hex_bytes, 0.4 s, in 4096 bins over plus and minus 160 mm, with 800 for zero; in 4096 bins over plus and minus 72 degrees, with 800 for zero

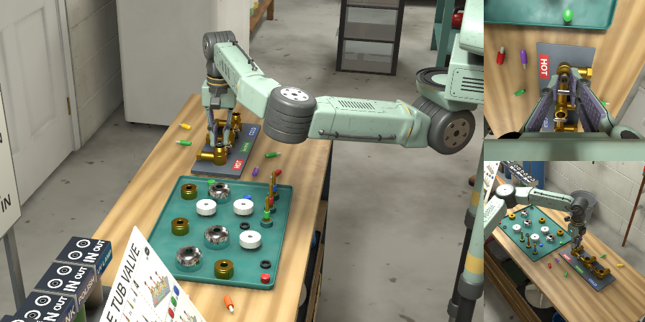R -48 780 1583, 0 100 0, -99 0 12, 18. Camera 869, 1 47 88, 100 -1 0

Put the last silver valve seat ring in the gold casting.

800802821800800800E45
